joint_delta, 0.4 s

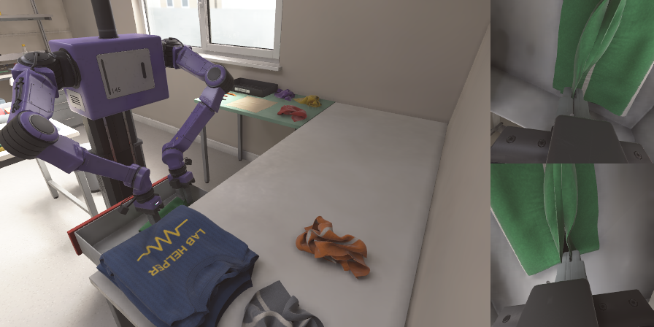R joints 74 33 46 108 -130 -55 20, 355 -142 702, 21 5 -98, 96 19 22, 3. L joints 81 2 40 100 -111 -61 59, 337 28 713, 22 5 -98, -96 -19 -22, 5. Torso joints 818. Base. Camera 1076 -549 1416, -52 69 -50, 79 61 0

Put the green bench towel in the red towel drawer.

R464486513455455510507498 L463484481443461509513496 T499 B500500500
